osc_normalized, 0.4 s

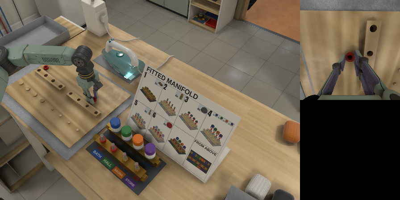R 703 -73 32, 0 0 -100, -100 -1 0, 24. Base. Camera 260 -825 981, 48 43 -76, 65 -76 -1

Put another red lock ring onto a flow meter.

[-0.051, -0.136, 0.274, 0.000, 0.000, 0.000, 1.00, 0.000, 0.000, 0.000]
